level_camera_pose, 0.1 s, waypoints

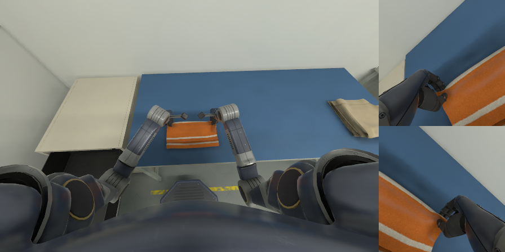R 134 635 381, 1 99 -12, -5 12 99, 3, tips 16 43 121, 19 62 126, 3 60 125, -13 55 122, -27 56 109. L -110 632 368, 0 99 -12, 5 -12 -99, 3, tips 18 -43 121, 23 -61 126, 5 -62 126, -13 -55 122, -28 -57 110. Base. Head -3 60. Camera 904, 0 87 49, 100 0 0
R534659345501599488495512599003t500500500i500500500m500500500r500500500l500500500 L473658342500599488505488401003t500500500i500500500m500500500r500500500l500500500 B500500500 E500500

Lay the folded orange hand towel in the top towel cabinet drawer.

R534647340501600493495507600000t503527485i501478492m501489495 L473647337500600493505493400000t502473485i497520492m500512495r500501500 E499500
